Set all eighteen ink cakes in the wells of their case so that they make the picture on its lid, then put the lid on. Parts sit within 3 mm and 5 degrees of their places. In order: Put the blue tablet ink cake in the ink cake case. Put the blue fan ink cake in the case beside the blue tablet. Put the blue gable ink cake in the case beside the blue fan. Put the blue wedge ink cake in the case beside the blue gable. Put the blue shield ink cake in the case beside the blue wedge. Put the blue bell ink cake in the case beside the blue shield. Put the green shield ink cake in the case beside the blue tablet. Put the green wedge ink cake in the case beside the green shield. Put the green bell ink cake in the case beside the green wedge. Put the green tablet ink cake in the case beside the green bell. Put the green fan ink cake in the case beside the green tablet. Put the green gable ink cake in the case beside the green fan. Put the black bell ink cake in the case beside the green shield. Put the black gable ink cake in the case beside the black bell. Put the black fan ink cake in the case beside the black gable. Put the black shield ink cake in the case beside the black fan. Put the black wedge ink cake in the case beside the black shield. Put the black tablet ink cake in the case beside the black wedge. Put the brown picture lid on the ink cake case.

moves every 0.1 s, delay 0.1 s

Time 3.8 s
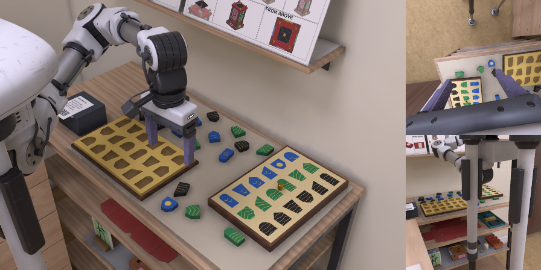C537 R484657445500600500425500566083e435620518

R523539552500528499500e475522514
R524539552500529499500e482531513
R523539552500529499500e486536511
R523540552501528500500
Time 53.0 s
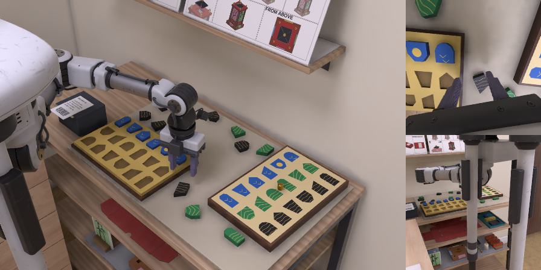C537 R487716493500600501592500461052e405655528

R511503449500473500500
R509503456499477500500
R507504468499483500500
R504504480500489500500
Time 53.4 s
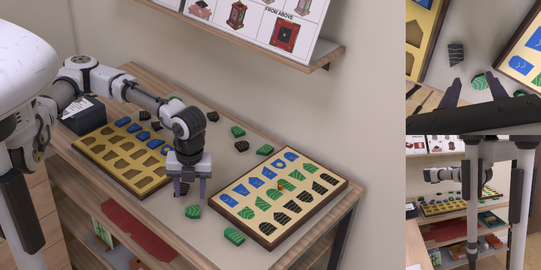C537 R492717471500600501600500497052e421659526

R502503491
hold
R500500500
hold
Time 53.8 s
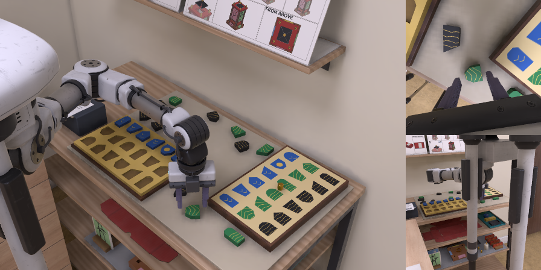C537 R493718466500600501600500507052e426660525

R500501500
R500507500
R500513500499501500500
R500514500
R500511500
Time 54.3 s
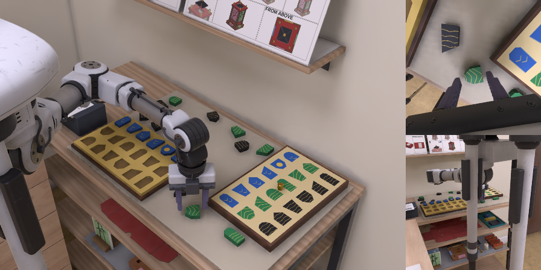C537 R493721466500600500600500506052e425662525

R500507500
hold
hold
hold
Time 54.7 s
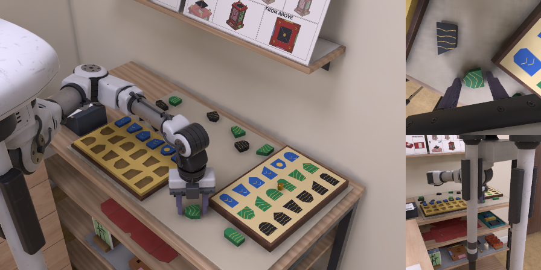C537 R493724466500600500600500506052e425664525

R500500499500500500479
hold
R500500500
hold
hold
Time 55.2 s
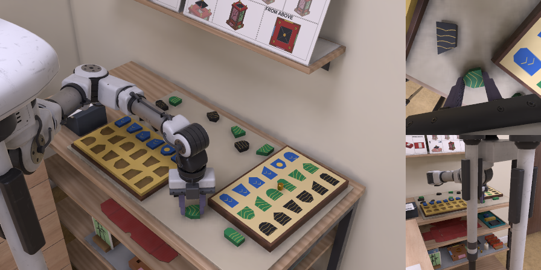C537 R493724466500600500600500506037e425664525

hold
R500495500500500500493e501493501
R500488500500500500504
R498485503
R494487507500498500500
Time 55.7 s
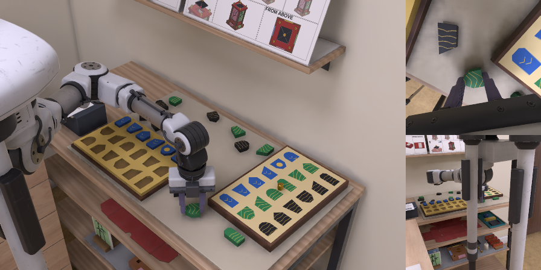C537 R493722466500600500600500506037e425662525

R486490516500495500500
R477490528500493500500
R469491538500491500500
R463494545500488500500e436494504
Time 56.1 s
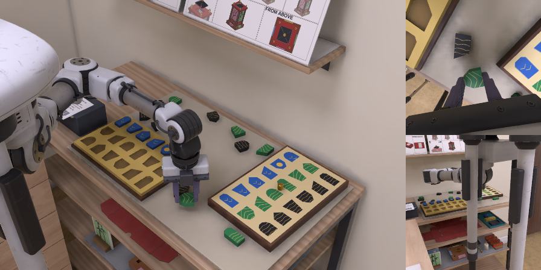C537 R488717472500600500599500512037e416660527

R460497549500487501500e431494500
R459499550500487501500e433494494
R460499549500487501500e437497489
R460499549501487500500e439495485
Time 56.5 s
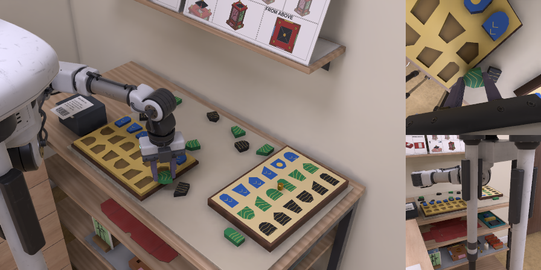C537 R472715492500600500596500529037e389658527

R459499550501487500500
R459499550500488500500
R459499550500487501500
R460500550500487501500e460496479
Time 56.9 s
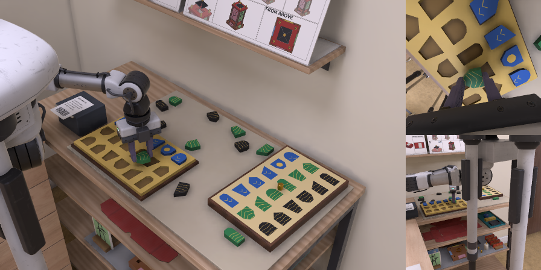C537 R455715512501600500589500546037e365656519

R460500550501487501500e466495480
R459500550501487500500e472494481
R461500547501488500500
R465500543500489500500
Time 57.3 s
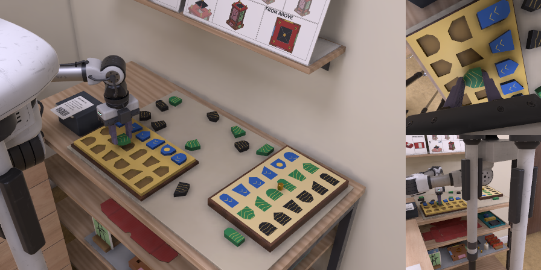C537 R438715532500600500579500562037e350655511

R473501533500491500500
R482502522501494501500
R490502512501497501500
hold
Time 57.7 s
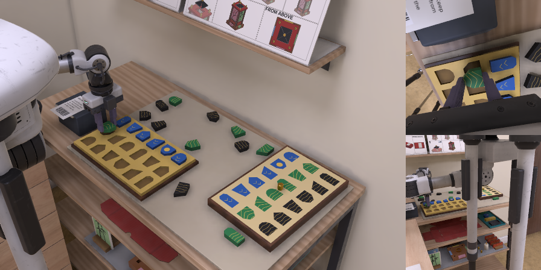C537 R426715546500600500570500571037e345655507

hold
hold
hold
hold
R500502500
